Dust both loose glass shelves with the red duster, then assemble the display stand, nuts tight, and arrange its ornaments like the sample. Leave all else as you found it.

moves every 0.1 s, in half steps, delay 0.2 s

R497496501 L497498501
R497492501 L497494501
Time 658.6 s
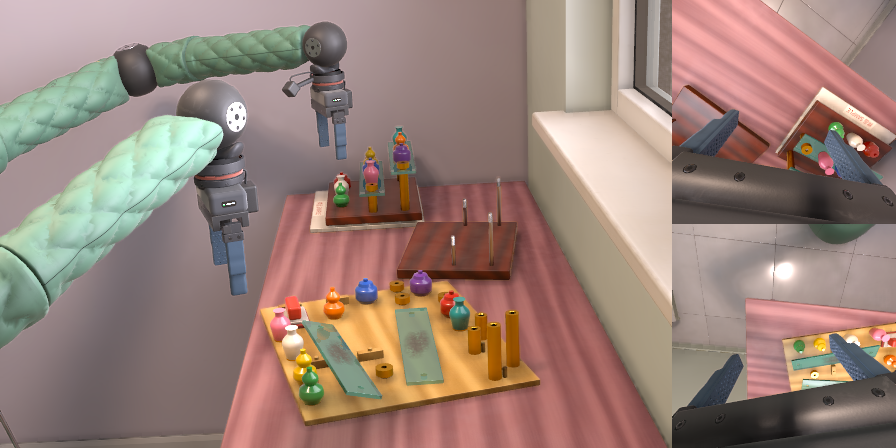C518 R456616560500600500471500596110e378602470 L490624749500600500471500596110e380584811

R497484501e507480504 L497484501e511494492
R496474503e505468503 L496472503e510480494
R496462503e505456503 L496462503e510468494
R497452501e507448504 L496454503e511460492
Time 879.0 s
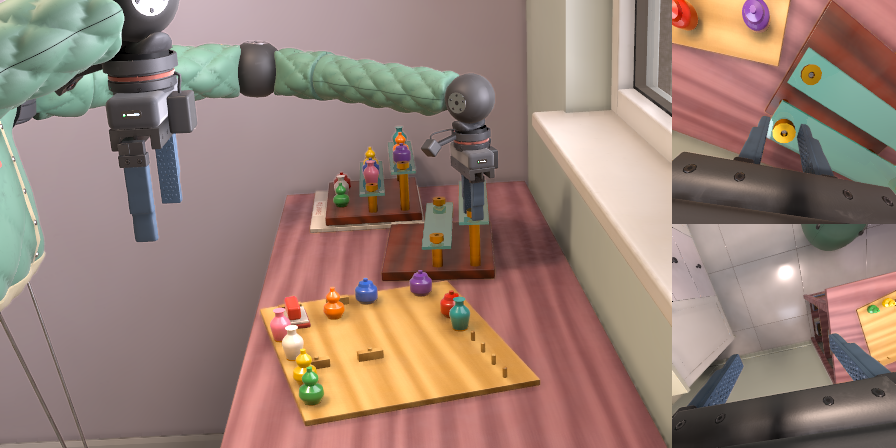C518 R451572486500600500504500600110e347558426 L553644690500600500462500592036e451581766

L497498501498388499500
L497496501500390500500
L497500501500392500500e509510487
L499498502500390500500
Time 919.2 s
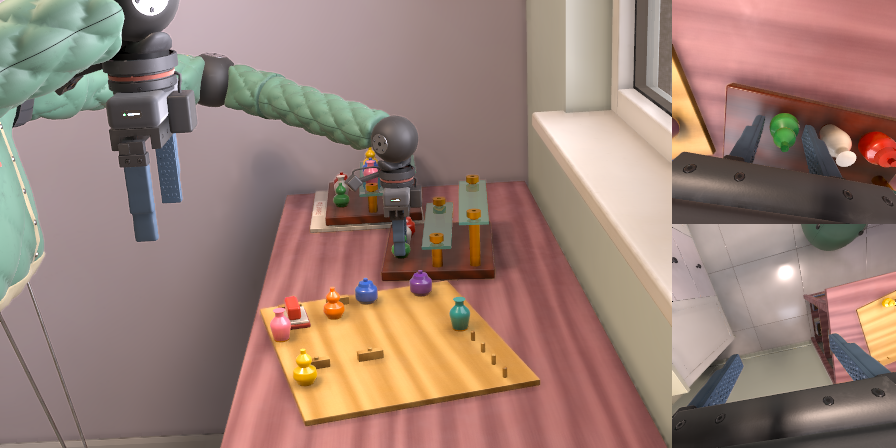C518 R451572486500600500504500600110e347557426 L520661708500600500513500599048e425588790

L483440459500510500500e520484488
L470472423499514502500e533496476
L462492404499516502500e543506466
L463498402500514500500e545512462
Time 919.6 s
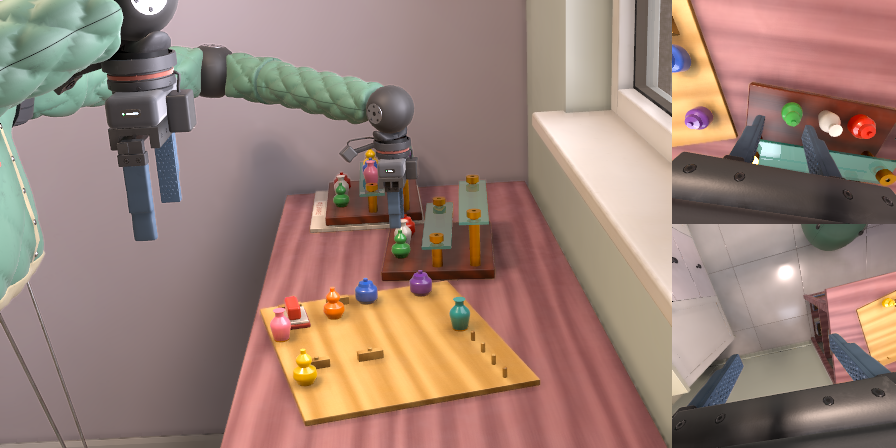C518 R450571486500600500504500600110e347557426 L517649699500600500520500598048e428584789

L463498399500514500500e546516459
L460498400500516500500e549516453
L461498403500516500500e550512452
L460498400498516499503
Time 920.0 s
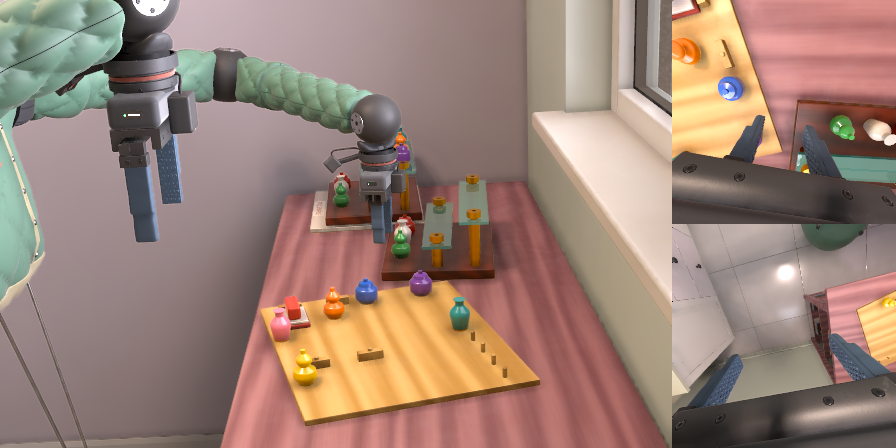C518 R451572486499600500504500600110e347557426 L509649678500600500530500595048e436586781

L463498402497514501500
L463498399499514502500
L462498401500514500500e556510432
L460498400500516500500
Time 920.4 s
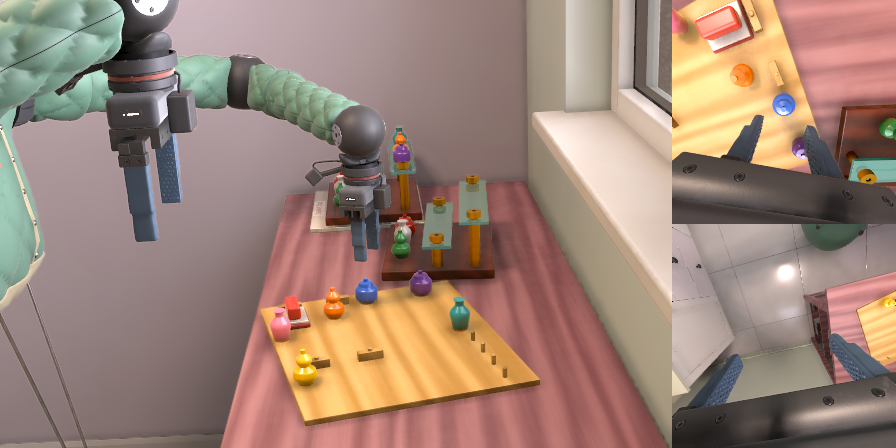C518 R451572486500600500504500600110e347557426 L500649653500600500542500591051e446589770

L462496404500516500500
L462498401500514500500
L462498401498514499500
L462498401498516499500e547510419
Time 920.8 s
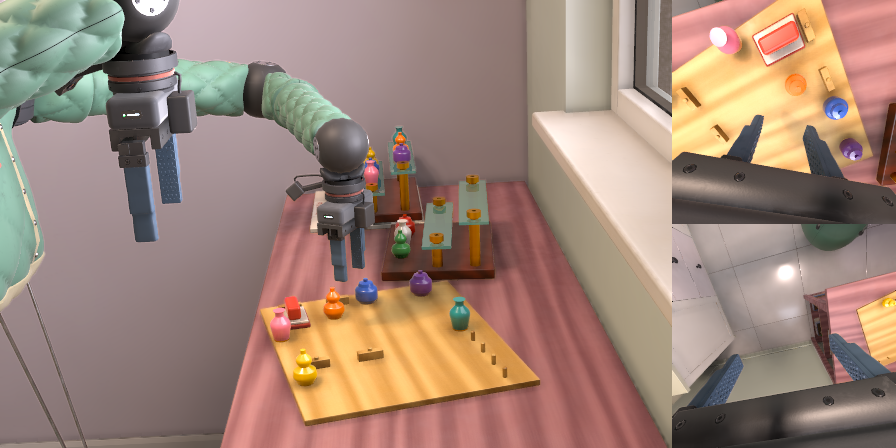C518 R451572486500600500504500600110e347557426 L493649635500600501551499586051e457591756

L460498400500516500500
L462498401500514500500
L462498401499514502500
L462498401497516501500
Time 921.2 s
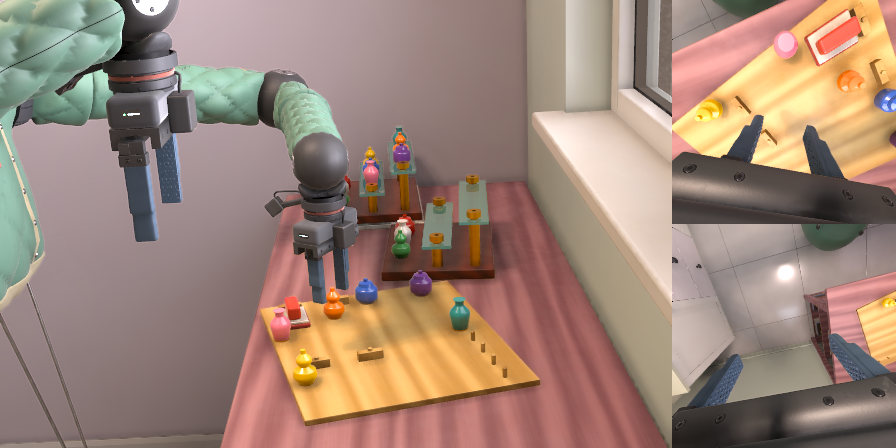C518 R451572486500600500504500600110e347557426 L485649613500600501560499580051e467593738

L462498404498516499500e532508404
L465504412498514499500e528506408
L476516442500508500500
L486530475500504500500
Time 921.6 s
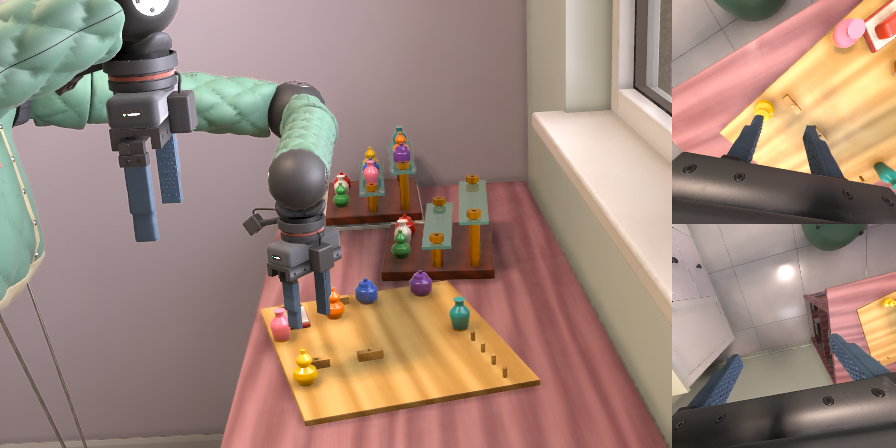C518 R451572486500600500504500600110e347557426 L478650592500600500569500573051e473595718

L496520495
L499506502
hold
hold
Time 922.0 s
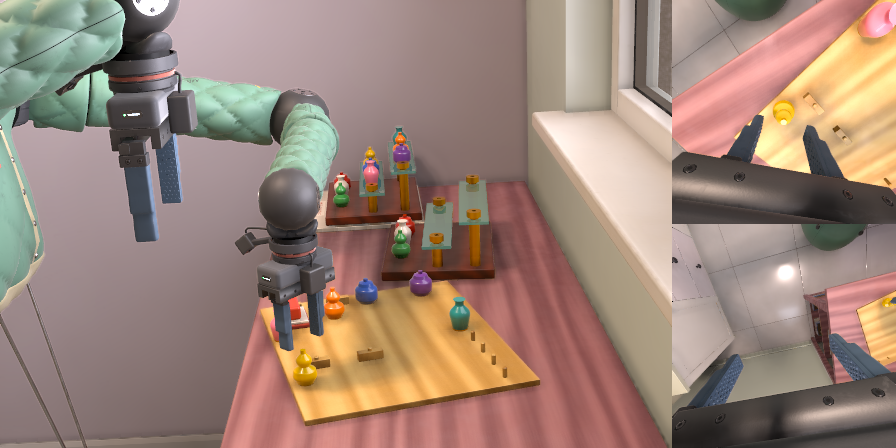C518 R451571486500600500504500600110e348557426 L476654588500600500570500572051e474598715

L497520501
L497546501
L497556501
L499550502
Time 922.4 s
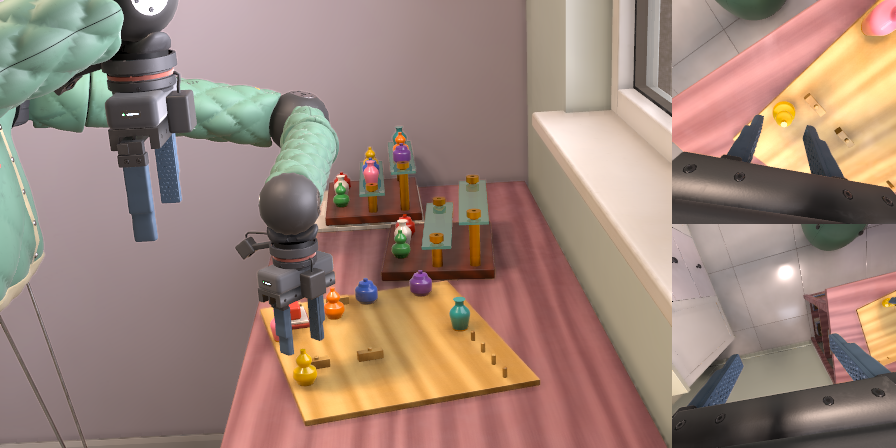C518 R451572485500600500504500600110e347557426 L476659588500600500570500572051e473601714

L496538503
L496526503
L497512501
hold
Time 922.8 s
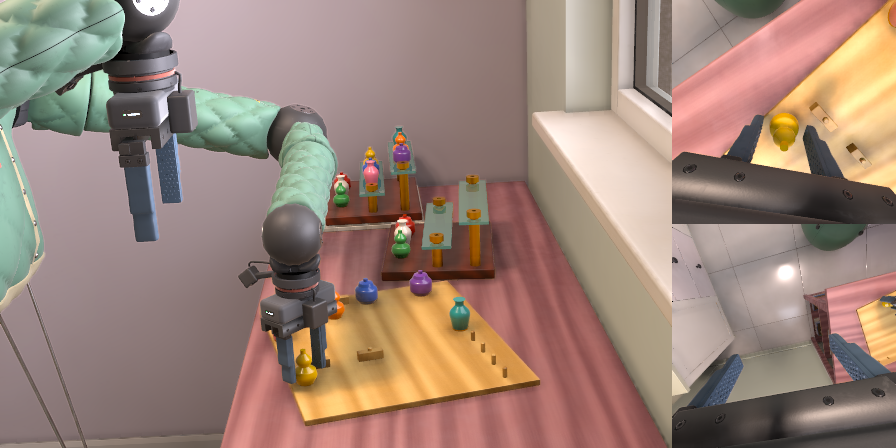C518 R451572486500600500504500600110e347557426 L476669588500600500570500572051e472605714

hold
L499498502500500500481
hold
hold
hold
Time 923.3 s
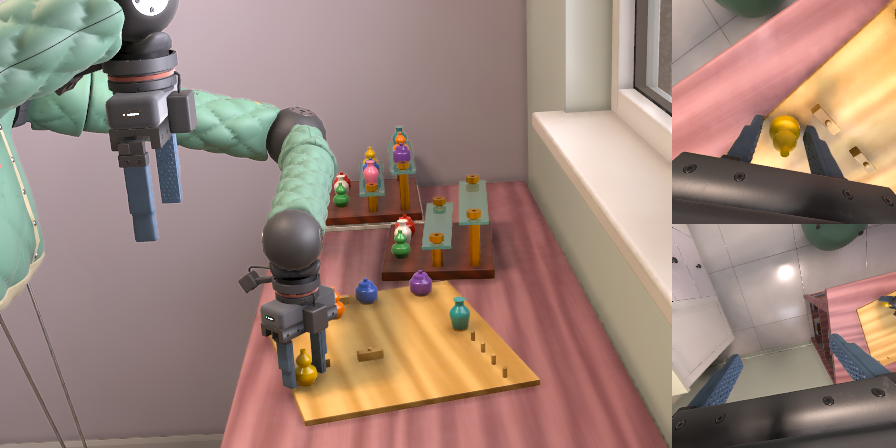C518 R451572486500600500504500600110e347557426 L476669588500600500570500572048e472606714

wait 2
L499494502
L499476502
L499456502e509474496
L497444501
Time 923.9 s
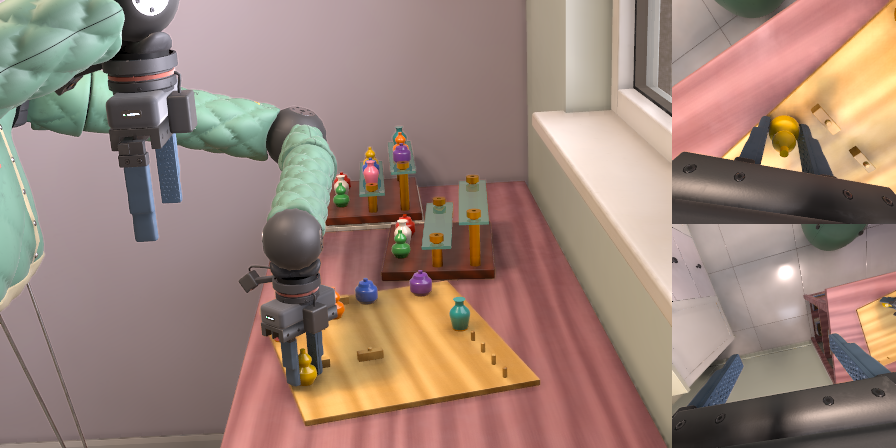C518 R451572486500600500504500600110e347557426 L476668588500600500570500572035e472605714

L496446503
L496466503
hold
L499496502
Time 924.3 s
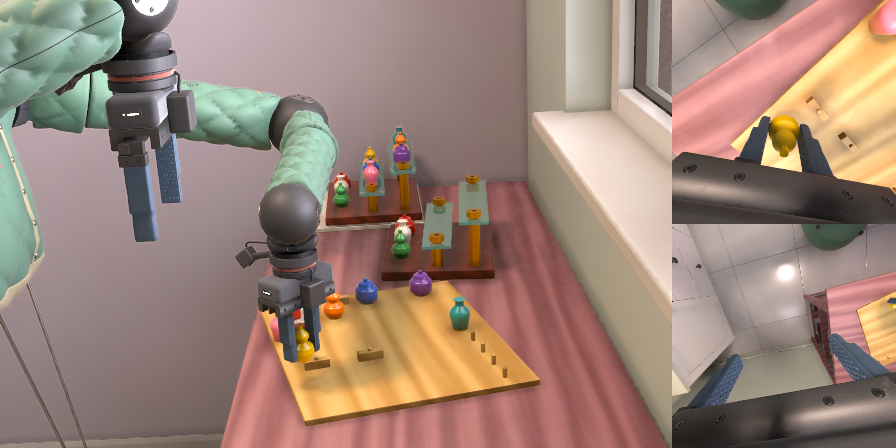C518 R451572486500600500504500600110e347557426 L476658588500600500570500572035e473600715

hold
L502496505
L509494525
L521492551
L531492579
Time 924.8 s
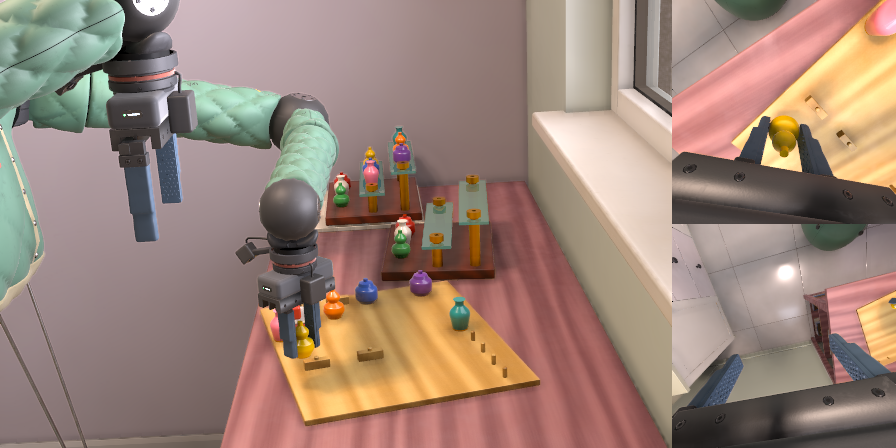C518 R451572486500600500504500600110e347557426 L476658589500600500570500571035e473599716

L539490595
L541488603e473484583
L541488603e470480584
L544490602e468482578
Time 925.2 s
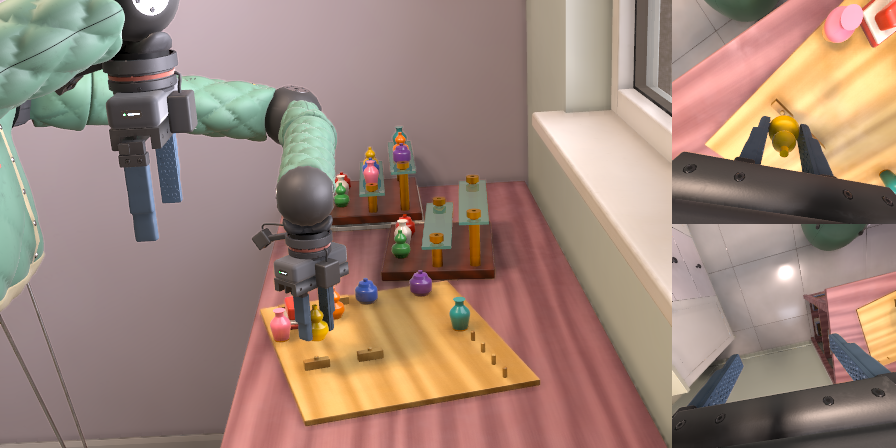C518 R451571486500600500504500600110e347557426 L484657606500600500570500572035e468596734

L544490602e466484575
L541490598e465486567
L542488601e462484568
L542490601e462486564
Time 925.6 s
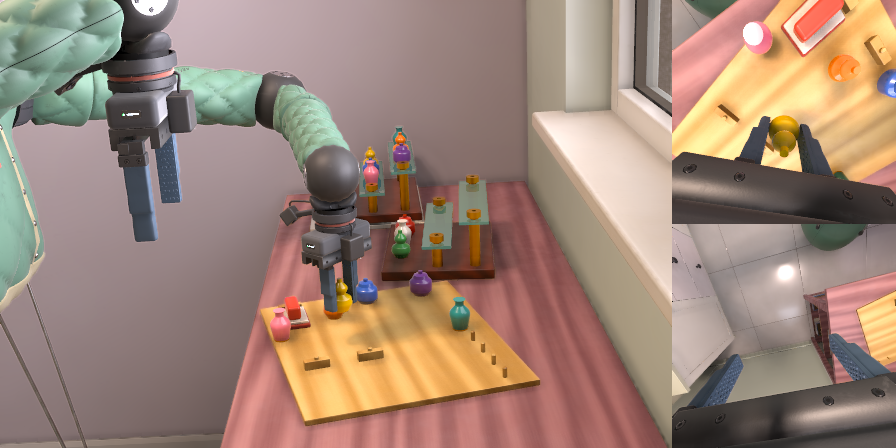C518 R451571486500600500504500600110e347557426 L494655630500600500570500572035e459592751

L542490601e462486559
L542488601e462486555
L540488600e462486550
L540490600e462490548
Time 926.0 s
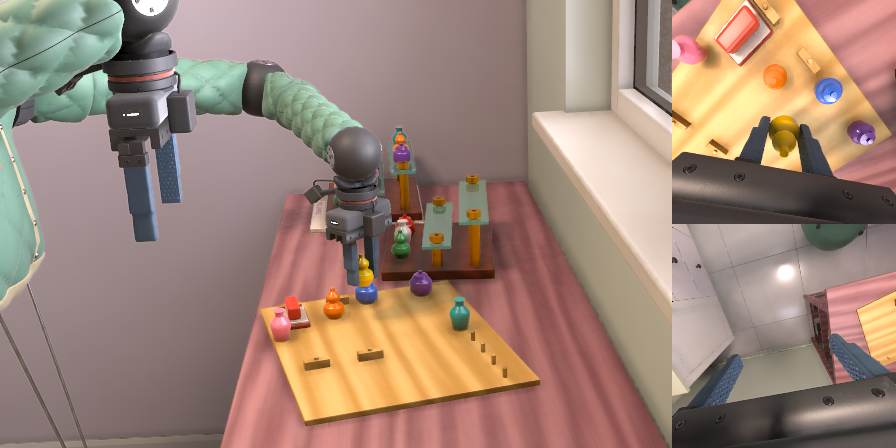C518 R451571486500600500504500600110e347557426 L503653649500600500570500572035e450588766

L542490601e464488542
L541490598e466490539
L544490602e468490535
L540490600e471492530
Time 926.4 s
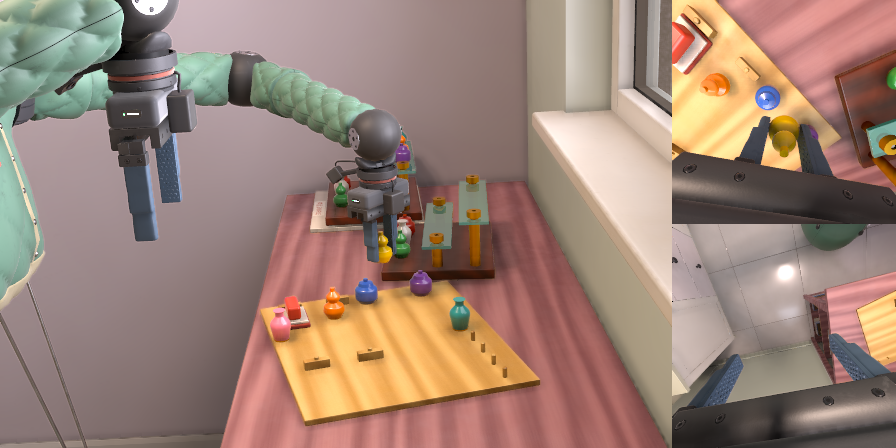C518 R451572486500600500504500600110e347557426 L512651670500600500570500571035e441585777

L541488603e472490528
L540488600e477490522
L542490601e478492520
L544490602e479494518
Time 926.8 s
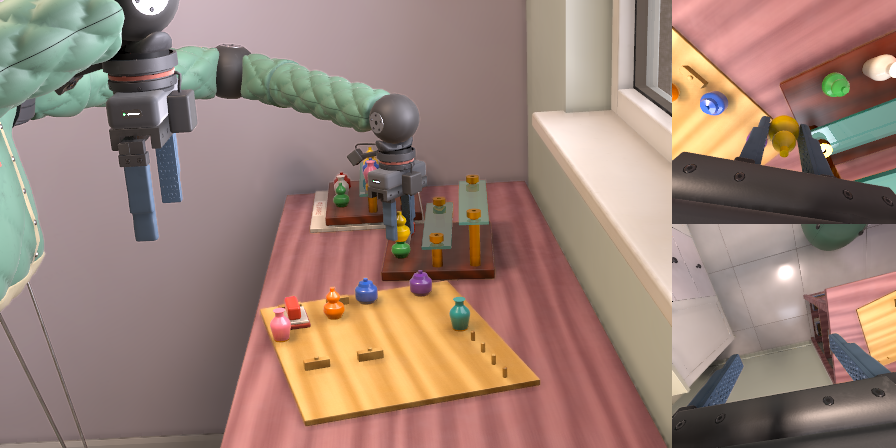C518 R451571486500600500504500600110e347557426 L521650692500600500570500572035e434583784

L541490598e487494511
L542488601e488496510
L543488604e492496507
L540490600e499496502
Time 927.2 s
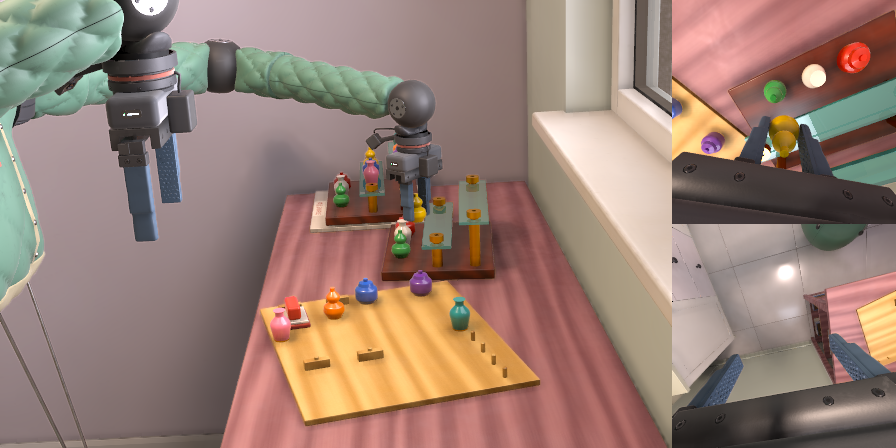C518 R451572486500600500504500600110e347557426 L531648713500600500570500571035e429580789

L538494596
L527516568
L517540541
L507542517
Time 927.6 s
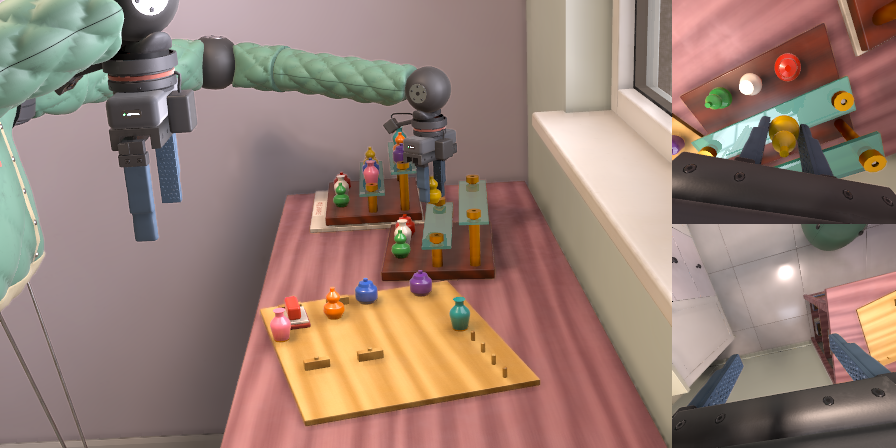C518 R451571486500600500504500600110e347557426 L539647734500600500570500572035e426580790

L502528505
L497512501
hold
hold
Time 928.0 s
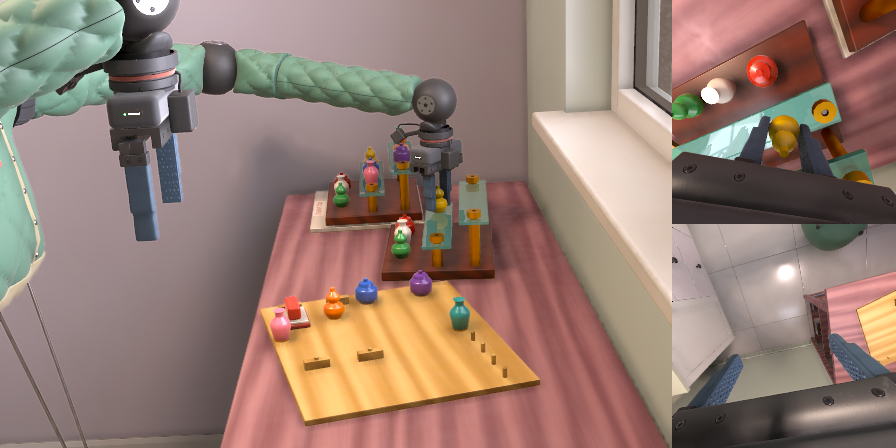C518 R451572486500600500504500600110e347557426 L541655737500600500570500572035e427583790

hold
L499498502500500500512
hold
hold
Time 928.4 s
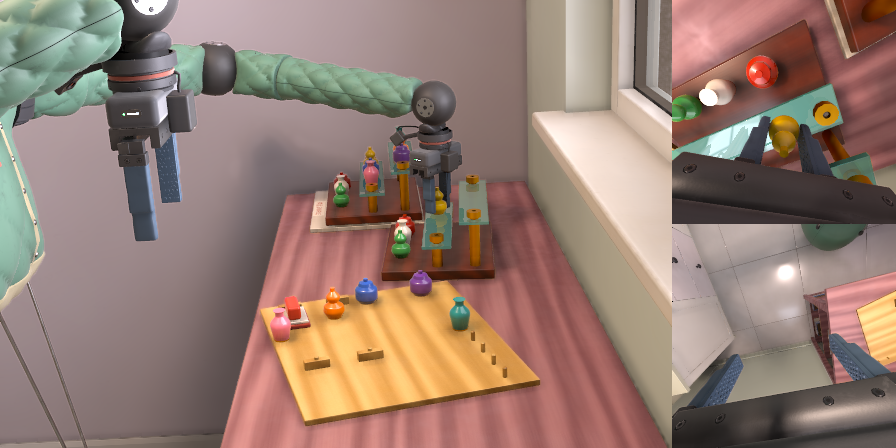C518 R451571486500600500504500600110e347557426 L541655737500600500570500572035e427583790

hold
L497492501
L497468501
L497440501e505480498
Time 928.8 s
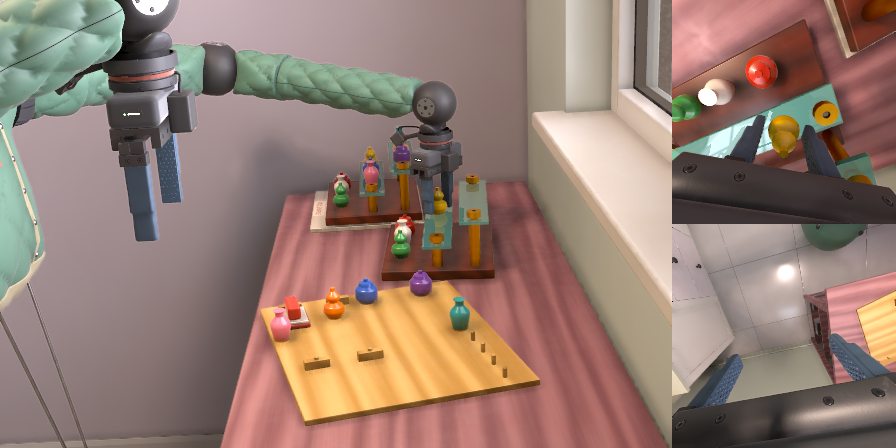C518 R451571486500600500504500600110e347557426 L541655737500600500570500571047e427583790

L497418501500496500500e508472497
L496408495500490500503e505472498
L481432467500484500500e510484494
L465466437500478500500e511496492
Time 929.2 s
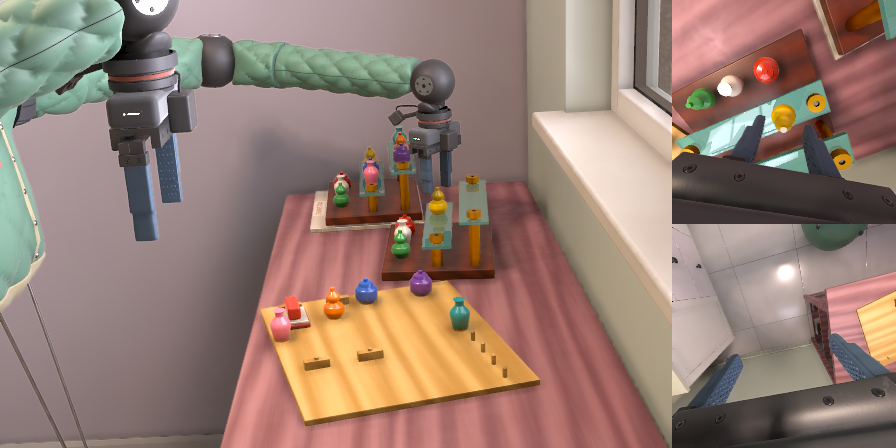C518 R451571486500600500504500600110e347558426 L540637736500600500566500575047e426577791

L456500416500476500500e512506490
L449520408500476500500e515512488
L446528404499478502500
L446528404497478501500
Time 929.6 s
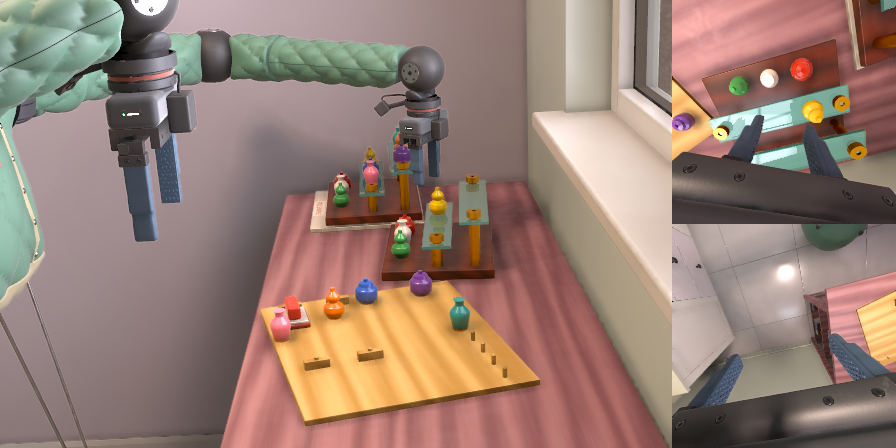C518 R451572486500600500504500600110e347558426 L532638720500600501554499584050e427577791

L446528404498478499500
L447528407500478500503
L448528405499478502500e534518470
L447530407499478502500e535516468
